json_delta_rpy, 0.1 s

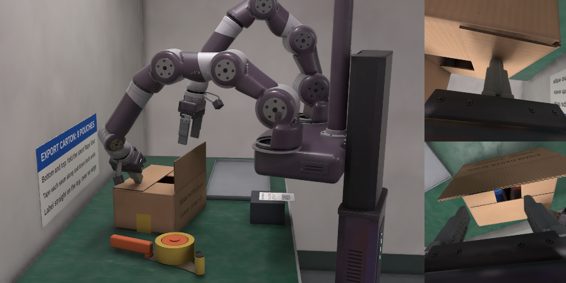R 413 -17 271, 16 2 -99, -6 100 1, 94. L 533 107 153, 3 -67 -74, 100 6 -1, 0. Base. Camera -318 1508 658, 38 -90 -23, -92 -39 0

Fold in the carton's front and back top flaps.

{"right": {"position": {"x": -15.6, "y": -2.6, "z": -7.1}, "rotation": {"roll": 0.0, "pitch": -2.6, "yaw": 0.2}}}
